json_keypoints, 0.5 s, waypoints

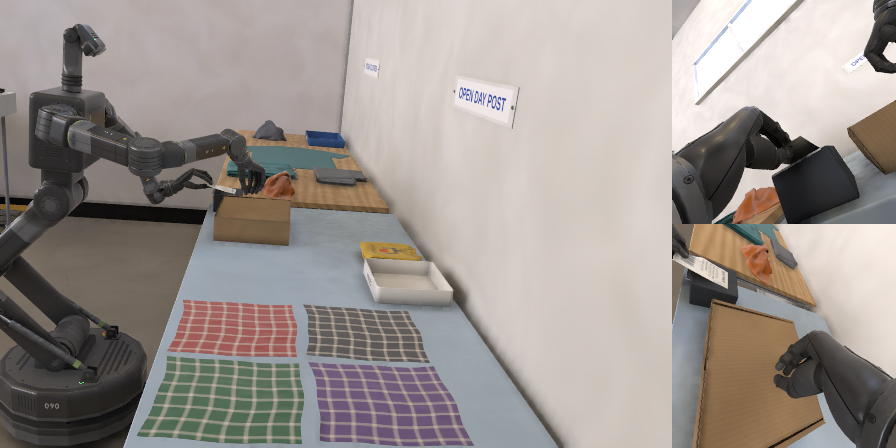R 617 -66 157, 5 7 -100, 57 81 9, 5, tips 15 37 124, 21 57 126, 4 56 125, -13 57 122, -28 59 109. L 457 235 98, 97 0 -24, -24 0 -97, 0, tips 15 -43 124, 21 -54 125, 5 -54 125, -12 -49 120, -28 -51 109. Base. Camera 665 -2190 674, 12 95 -28, 99 -10 10
{"right": {"points": [610.8, -74.1, 277.0, 609.6, -75.6, 156.4, 623.8, -55.5, 158.5], "thumb": [15.5, 36.9, 124.4], "index": [21.1, 56.7, 125.7], "middle": [4.1, 56.4, 125.2], "ring": [-12.7, 56.7, 121.7], "little": [-27.7, 58.7, 109.2]}, "left": {"points": [340.2, 235.1, 126.8, 454.4, 234.6, 88.5, 459.2, 234.6, 107.9], "thumb": [15.1, -42.8, 124.0], "index": [21.0, -53.5, 125.3], "middle": [4.5, -53.9, 125.0], "ring": [-12.1, -49.5, 120.3], "little": [-28.0, -50.9, 109.5]}, "base": [0.0, 0.0, 0.000]}

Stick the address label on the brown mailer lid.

{"right": {"points": [611.1, -74.1, 276.7, 610.0, -75.7, 156.1, 624.2, -55.5, 158.2], "thumb": [15.5, 37.2, 124.2], "middle": [4.1, 57.2, 125.2], "ring": [-12.6, 56.7, 121.7], "little": [-27.5, 59.2, 109.0]}, "left": {"points": [342.8, 235.3, 134.0, 456.4, 234.8, 93.9, 461.4, 234.8, 113.3], "thumb": [16.1, -56.5, 118.6], "index": [20.0, -45.9, 122.3], "middle": [4.4, -50.3, 123.4], "ring": [-12.3, -48.9, 121.0], "little": [-27.5, -51.7, 109.4]}, "base": [-0.2, 0.1, 0.000]}
